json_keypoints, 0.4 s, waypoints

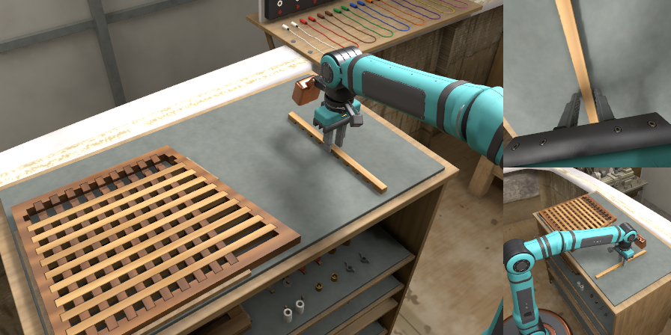R 655 88 36, 0 0 -100, -25 97 0, 28. Camera -143 564 788, 70 -22 -67, -32 -95 -2
{"arm": {"points": [654.9, 88.4, 156.1, 661.0, 64.9, 36.2, 648.8, 111.4, 36.1]}}

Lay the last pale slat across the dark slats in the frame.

{"arm": {"points": [654.8, 88.4, 154.9, 657.4, 78.4, 34.9, 652.3, 97.9, 34.9]}}
